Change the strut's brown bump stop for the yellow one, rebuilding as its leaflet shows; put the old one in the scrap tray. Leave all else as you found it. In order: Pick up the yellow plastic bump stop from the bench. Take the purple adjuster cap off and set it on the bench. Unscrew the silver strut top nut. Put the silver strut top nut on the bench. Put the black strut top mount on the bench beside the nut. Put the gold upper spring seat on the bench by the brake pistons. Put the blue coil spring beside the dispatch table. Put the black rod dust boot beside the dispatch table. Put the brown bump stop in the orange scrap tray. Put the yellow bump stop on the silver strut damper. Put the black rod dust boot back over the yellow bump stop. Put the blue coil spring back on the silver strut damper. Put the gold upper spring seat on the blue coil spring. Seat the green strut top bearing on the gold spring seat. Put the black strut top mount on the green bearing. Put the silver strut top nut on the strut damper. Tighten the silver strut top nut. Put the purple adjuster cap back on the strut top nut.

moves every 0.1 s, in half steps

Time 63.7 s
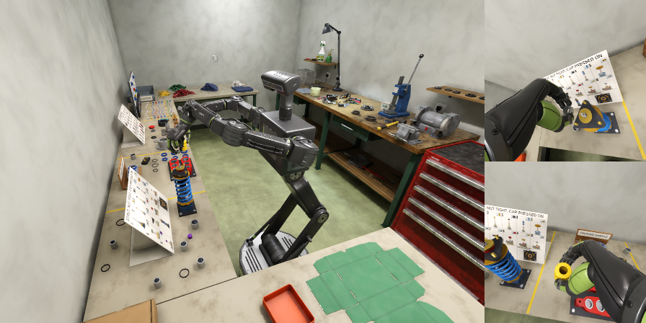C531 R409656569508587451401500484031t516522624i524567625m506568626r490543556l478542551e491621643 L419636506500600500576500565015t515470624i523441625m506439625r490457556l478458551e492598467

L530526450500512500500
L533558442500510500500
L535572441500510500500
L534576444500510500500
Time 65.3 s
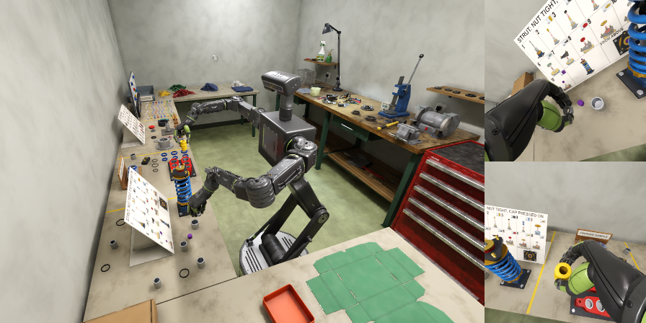C531 R409656569508587451401500484031t516522624i524567625m506568626r490543556l478542551e491621643 L447700458500600500592500539015t515470624i523441625m506439625r490457556l478458551e516630410

L533576446501508502500
L530578452502506499500
L524580458500506500500
L517580472
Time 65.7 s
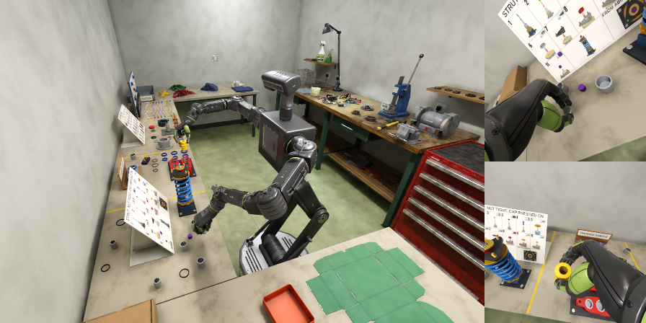C531 R409656569508587451401500484031t516522624i524567625m506568626r490543556l478542551e491621643 L453718448500600500594500534015t515470624i523441625m506439625r490457556l478458551e525637405

L511574485500502500500e503536507
L504556494t499489497m500507497
L501534497
L502514499
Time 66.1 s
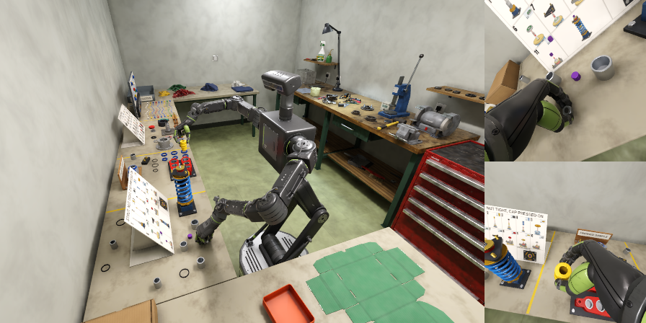C531 R409657569508587451401500484031t516522624i524567625m506568626r490543556l478542551e491620643 L454730446500600500594500533015t514471624i523442625m506440624r490457556l478458551e525644406

Lt501486497i500504499
Lt501485496i500505499m500507497
Lt502483495i499506498m500508496
L501500497
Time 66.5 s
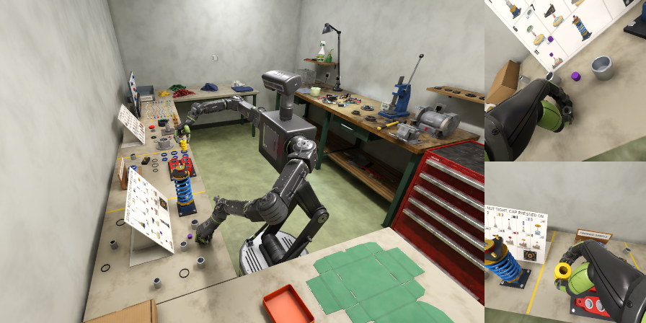C531 R410656569508587451401500484031t516522624i524567625m506568626r490543556l478542551e490620642 L454730446500600500594500533014t514471624i524443625m506440624r490457556l478458551e525644406

hold
hold
hold
Rt500521495
